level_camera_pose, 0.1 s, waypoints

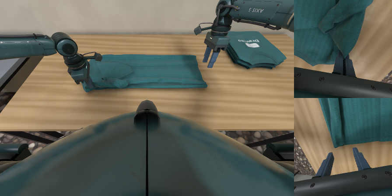R 294 362 436, 1 96 -27, 0 27 96, 50. L -273 427 350, 1 100 -1, 23 -1 -97, 3. Base. Head 0 57. Camera 1277, 0 84 54, 100 0 0
R573591359501596473500527596050 L432607337501600499523499403003 B500500500 E500500

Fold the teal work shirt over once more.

R574591359 L429610333501600499505499400002 E500499
